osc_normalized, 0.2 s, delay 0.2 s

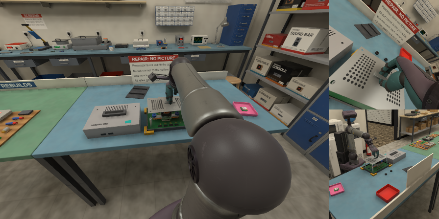R 502 -127 991, 0 0 -100, 96 -30 0, 9, tips 15 34 124, 25 57 126, 7 58 126, -10 42 56, -22 42 51. Base. Head -24 37. Camera 21 118 1341, 73 -32 -60, -41 -91 0

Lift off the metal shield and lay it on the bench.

[-0.072, -0.235, 0.049, -0.017, -0.006, -0.432, 1.00, 0.000, 0.000, 0.000, 0.000, 0.000, 0.000, 0.000, 0.000, 0.000, 0.000, 0.000, 0.000, 0.000, 0.000, 0.000, 0.000, 0.000, 0.000, 0.000, 0.000]
